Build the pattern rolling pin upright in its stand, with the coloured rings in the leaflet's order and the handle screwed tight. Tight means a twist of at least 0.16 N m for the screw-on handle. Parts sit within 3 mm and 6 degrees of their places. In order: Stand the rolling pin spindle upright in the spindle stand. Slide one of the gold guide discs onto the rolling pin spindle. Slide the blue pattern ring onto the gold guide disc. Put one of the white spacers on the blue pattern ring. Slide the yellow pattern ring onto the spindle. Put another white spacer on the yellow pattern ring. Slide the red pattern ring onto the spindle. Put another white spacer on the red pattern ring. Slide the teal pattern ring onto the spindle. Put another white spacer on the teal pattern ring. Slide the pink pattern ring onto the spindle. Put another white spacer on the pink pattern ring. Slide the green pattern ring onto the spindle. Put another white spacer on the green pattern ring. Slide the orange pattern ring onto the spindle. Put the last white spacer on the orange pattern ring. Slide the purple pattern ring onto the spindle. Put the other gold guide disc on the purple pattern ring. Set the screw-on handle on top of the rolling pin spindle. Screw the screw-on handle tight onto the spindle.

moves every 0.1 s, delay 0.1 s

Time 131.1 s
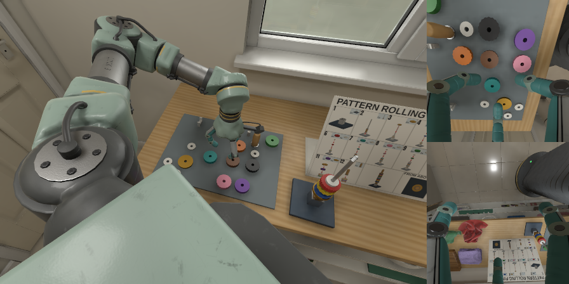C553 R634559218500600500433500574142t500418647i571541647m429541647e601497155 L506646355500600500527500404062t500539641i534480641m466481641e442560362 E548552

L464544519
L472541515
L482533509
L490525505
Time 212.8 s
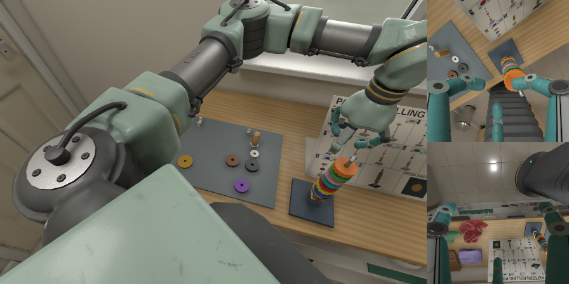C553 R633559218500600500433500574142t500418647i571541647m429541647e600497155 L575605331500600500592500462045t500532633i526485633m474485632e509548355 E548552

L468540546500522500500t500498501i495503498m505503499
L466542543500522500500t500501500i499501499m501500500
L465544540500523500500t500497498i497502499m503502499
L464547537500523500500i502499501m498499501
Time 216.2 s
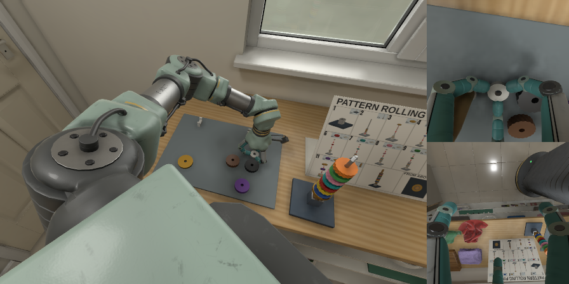C553 R633559218500600500433500574142t500418647i571541647m429541647e601497155 L539673365501600501536500407030t500523633i520488633m481489633e477580361 E548552

Lt500497497i494503496m506503496
Lt500495497i493504496m507504496
hold
hold
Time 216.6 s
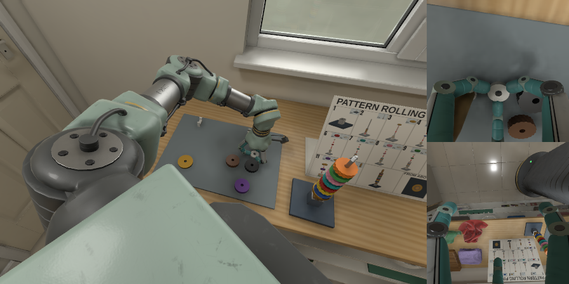C553 R633559218500600500433500574142t500418647i571541647m429541647e601497155 L539673365500600501536500407028t500523632i519489632m482489632e477580360 E548552

L499492499
L499485499m505504497
L501472497
L504462494
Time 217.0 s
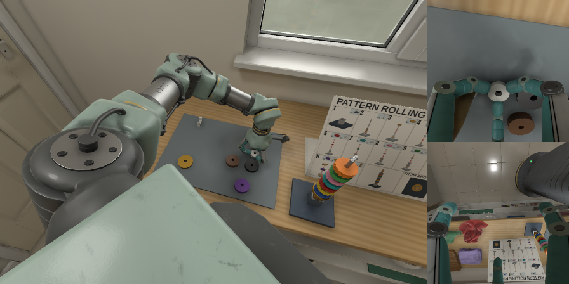C553 R633559218500600500433500574142t500418647i571541647m429541647e601497155 L539671365500600501536500407028t500523632i519489632m482490632e477579361 E548552

L511451486
L516444479
L520440474e513473504
L523438471
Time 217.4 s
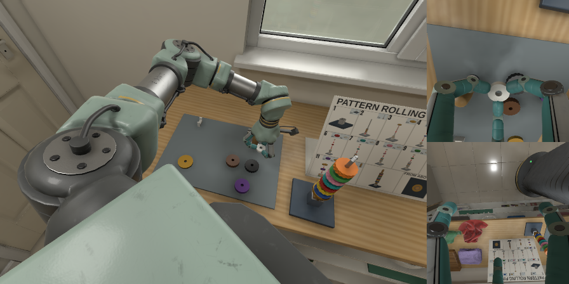C553 R633559218500600500433500574142t500418647i571541647m429541647e601497155 L544653359501600501536501407028t500523632i519489632m482490632e478569363 E548552

L523438470
L523438470499500501500
L523438470
L523438470
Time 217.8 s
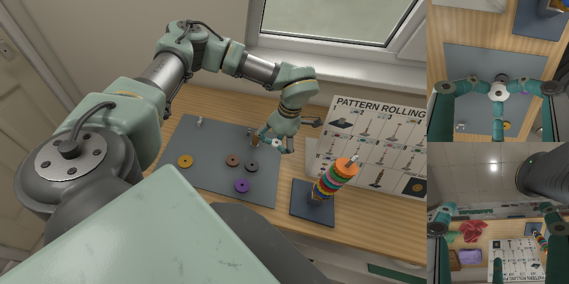C553 R633559218500600500433500574142t500418647i571541647m429541647e600497155 L552632350500600500536500407028t500523632i519489632m482490632e484558364 E548552

L524439469
L525441468
L527443466
L530447463i495504497
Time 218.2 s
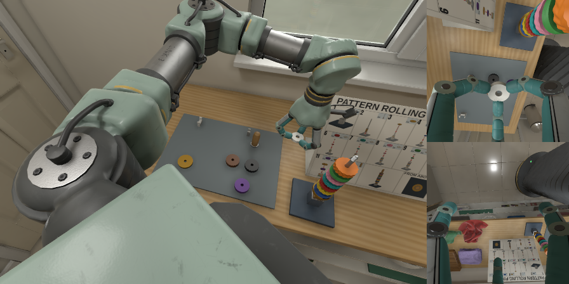C553 R633559218500600500433500574142t500418647i571541647m429541647e600497155 L561613340500600500536500407028t500523632i519489632m482490632e494547361 E548552

L531455461
L532464460
L531474460
L530482461
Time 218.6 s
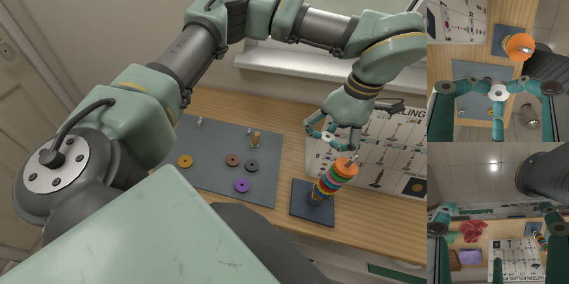C553 R633559218500600500433500574142t500418647i571541647m429541647e600497155 L571600327500600500536500407028t500523632i519490632m482490632e507539355 E548552

L525489467
L518494476
L509498487
L503499494
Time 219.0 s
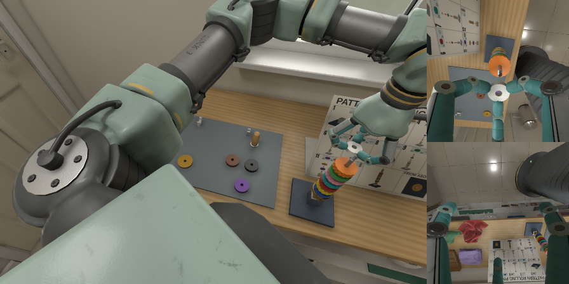C553 R633559218500600500433500574142t500418647i571541647m429541647e600497155 L578598318500600500536500407028t500523632i519490632m482490632e515537350 E548552

hold
hold
hold
hold
L503502500
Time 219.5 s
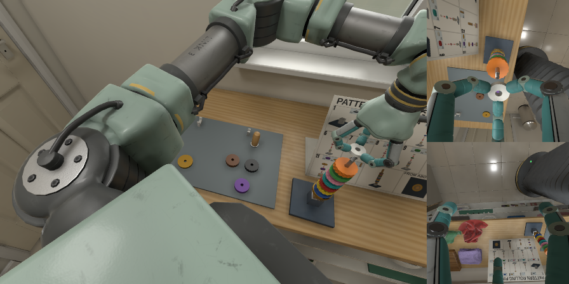C553 R633559218500600500433500574142t500418647i571541647m429541647e600497155 L579598317500600500536500407028t500523632i519490632m482490632e516538349 E548552

L507505500
L508511501
L506514501e508516497
L503517501e505517499
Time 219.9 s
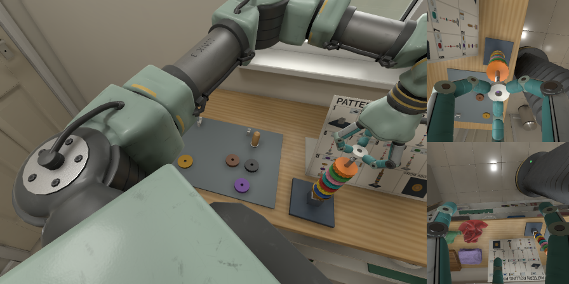C553 R633559218500600500433500574142t500418647i571541647m429541647e600497155 L582600317500600500536500407028t500523632i519490632m482490632e518540348 E548552

L500518500
L499521500
L498523500
L498522499
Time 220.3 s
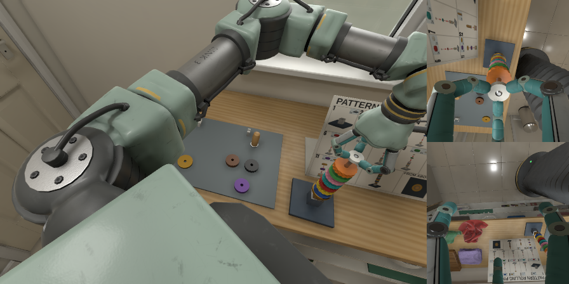C553 R633559218500600500433500574142t500418647i571541647m429541647e600497155 L582607318500600500536500407028t500523632i519490632m482490632e519545348 E548552

L498519500t500497499i497503498m504503498
L498512500t500499499i499501499m501501499
L498506500t500501500i501500500m499500500
Lt500502500i502499500m498499500
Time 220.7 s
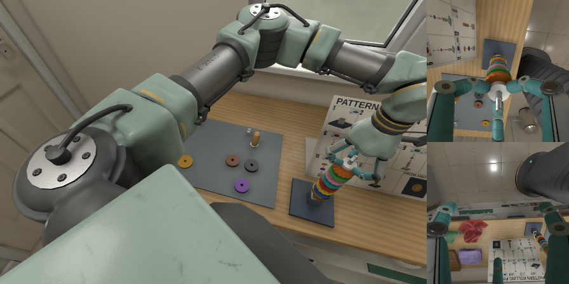C553 R633559218500600500433500574142t500418647i571541647m429541647e600497155 L582613318500600500536500407029t500524632i519489632m481490632e519549348 E548552

Lt500503500i503498500m497498500
hold
Lm498498500
Lm498499500
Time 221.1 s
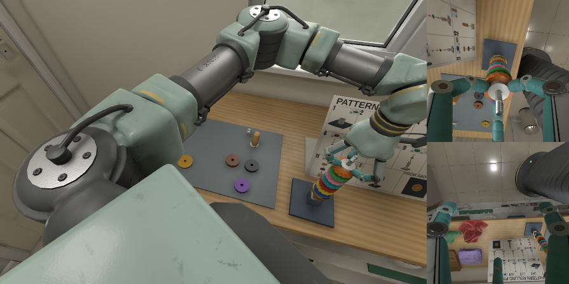C553 R633559218500600500433500574142t500418647i571541647m429541647e600497155 L582614318500600500536500407036t500527632i522488632m478488632e519549348 E548552

Li501499500
Lm499499501
Lt500500501i501499501
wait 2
L497493500t500506502i507496504m493496504
L493487501t500509506i510494508m489494508
L481482504t500510507
